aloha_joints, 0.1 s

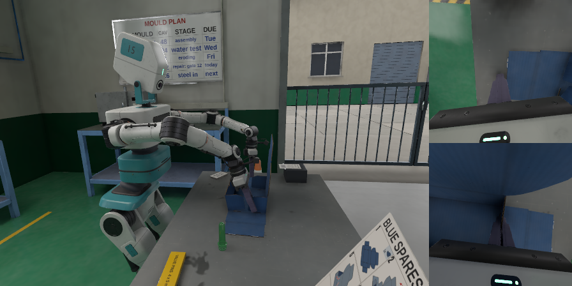R joints 100 25 -122 90 -102 54 -107, 578 -135 24, 36 -1 -93, -2 -100 0, 2. L joints 85 41 -98 73 -90 77 -137, 552 287 12, 0 -2 -100, 19 -98 2, 0. Torso joints 316. Base. Camera 610 -1092 544, -19 95 -23, 98 19 -4
[1.475, 0.722, -1.712, 1.279, -1.565, 1.343, -2.386, 0.00, 1.743, 0.429, -2.132, 1.563, -1.784, 0.946, -1.863, 0.02, 0.316, 0.000, 0.000, 0.000]

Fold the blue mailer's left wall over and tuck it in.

[1.472, 0.704, -1.711, 1.269, -1.565, 1.343, -2.377, 0.00, 1.716, 0.421, -2.131, 1.524, -1.747, 0.939, -1.909, 0.00, 0.316, 0.000, 0.000, 0.000]
